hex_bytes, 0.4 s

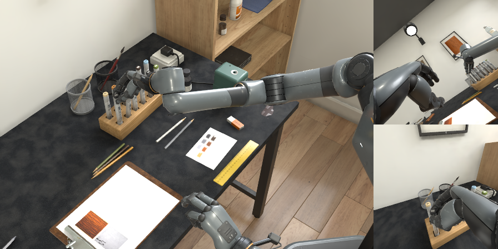R -210 916 992, -66 73 -15, -26 -3 97, 7, tips 17 35 123, 25 58 124, 6 58 124, -14 43 56. L 19 895 570, -63 51 58, 38 86 -34, 40, tips 17 -18 123, 26 -75 124, 6 -75 124, -13 -40 66. Camera 1075, 0 72 69, 100 0 0

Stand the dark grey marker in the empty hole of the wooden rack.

7CD7F9843800800800EA67D26B888080D8DF85B80088E8418008008008078197D88297DA69D944800800800800800800800800800800800800
